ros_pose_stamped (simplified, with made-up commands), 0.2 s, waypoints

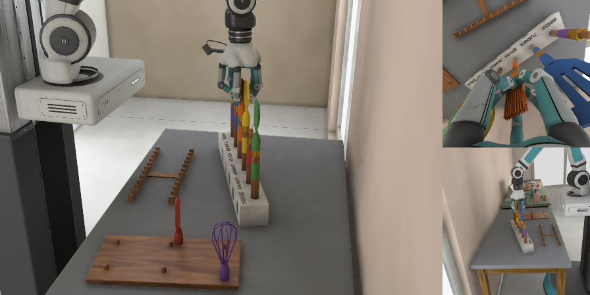R 457 133 220, 2 1 -100, 94 35 2, 8, tips 0 -9 139, 10 -9 141, 5 12 142, -6 12 142, -10 -8 141. Base. Camera 723 -1164 669, -22 89 -41, 97 24 0
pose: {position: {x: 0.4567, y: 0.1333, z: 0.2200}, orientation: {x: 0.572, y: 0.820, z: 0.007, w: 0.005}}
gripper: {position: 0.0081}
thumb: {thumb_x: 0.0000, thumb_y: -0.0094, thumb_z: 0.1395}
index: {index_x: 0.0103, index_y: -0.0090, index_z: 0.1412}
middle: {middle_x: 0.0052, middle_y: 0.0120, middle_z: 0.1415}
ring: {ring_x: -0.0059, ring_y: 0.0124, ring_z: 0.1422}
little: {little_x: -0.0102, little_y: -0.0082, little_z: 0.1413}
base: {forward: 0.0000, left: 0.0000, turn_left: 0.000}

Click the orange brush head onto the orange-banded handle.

pose: {position: {x: 0.4568, y: 0.1333, z: 0.2202}, orientation: {x: 0.572, y: 0.820, z: 0.008, w: 0.005}}
gripper: {position: 0.0096}
thumb: {thumb_x: 0.0000, thumb_y: -0.0102, thumb_z: 0.1394}
index: {index_x: 0.0114, index_y: -0.0090, index_z: 0.1412}
middle: {middle_x: 0.0052, middle_y: 0.0130, middle_z: 0.1415}
ring: {ring_x: -0.0059, ring_y: 0.0134, ring_z: 0.1422}
little: {little_x: -0.0112, little_y: -0.0082, little_z: 0.1412}
base: {forward: -0.0001, left: -0.0001, turn_left: 0.000}
